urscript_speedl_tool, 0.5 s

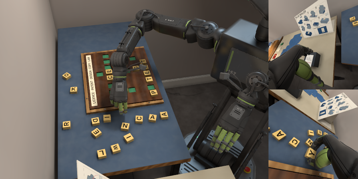R -45 950 827, 0 100 0, 0 0 -100, 29, tips 15 25 124, 24 69 125, 6 70 125, -10 40 60, -21 39 54. L 314 794 565, -1 100 0, 67 1 75, 96, tips 15 12 123, 21 -106 124, 4 -106 125, -13 -107 122, -28 -104 102. Base. Camera 1016, 0 71 70, 100 0 0

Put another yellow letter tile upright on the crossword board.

speedl(in_tool([0.016, -0.185, -0.019, -0.01, 0.00, 1.31]), a=5) # right
rq_move(217) # right
set_thumb([0.000, 0.000, 0.000]) # right
set_index([0.000, 0.000, 0.000]) # right
set_middle([0.000, 0.000, 0.000]) # right
set_ring([-0.001, 0.003, -0.005]) # right
set_little([-0.001, 0.003, -0.004]) # right
speedl(in_tool([0.000, 0.001, 0.000, 0.00, 0.00, 0.00]), a=5) # left
rq_move(0) # left
set_thumb([0.000, 0.000, 0.000]) # left
set_index([0.000, 0.000, 0.000]) # left
set_middle([0.000, 0.000, 0.000]) # left
set_ring([0.000, 0.000, 0.000]) # left
set_little([0.000, 0.000, 0.000]) # left
set_base([0.000, 0.000, 0.000])
